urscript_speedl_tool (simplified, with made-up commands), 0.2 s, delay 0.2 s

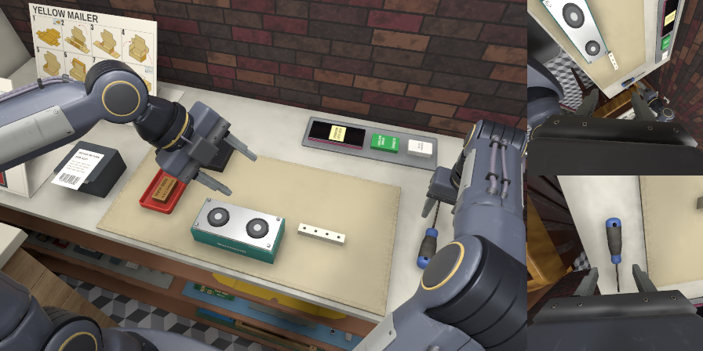R 351 657 389, 0 100 0, -90 0 44, 62. L -64 460 368, 60 80 4, 61 -48 63, 60. Base. Camera 1542, -3 79 61, 100 4 0

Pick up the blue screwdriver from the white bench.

right: speedl(in_tool([0.000, 0.000, 0.000, 0.00, 0.00, 0.00]), a=5)
right: rq_move(111)
left: speedl(in_tool([-0.032, 0.025, -0.013, 0.03, 0.10, 0.74]), a=5)
left: rq_move(116)
set_base([0.000, 0.000, 0.00])
